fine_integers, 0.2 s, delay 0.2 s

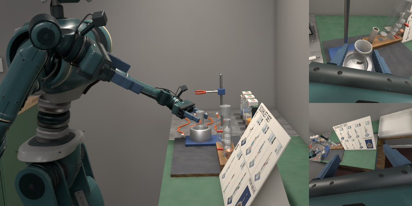R 340 -400 447, 70 48 -53, 40 -88 -27, 110. L 442 504 123, 82 -43 -37, -46 -89 1, 61. Base. Camera 546 -1320 580, -16 97 -20, 99 15 -6
33958,-40028,44650,-24007,-3400,-11972,11000,44206,50418,12341,23245,-5655,15819,6110,0,0,0

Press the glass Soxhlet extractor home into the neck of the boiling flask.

33904,-40021,44673,-24006,-3403,-11979,11000,39737,50926,15019,24577,-4619,14815,6610,1,11,0
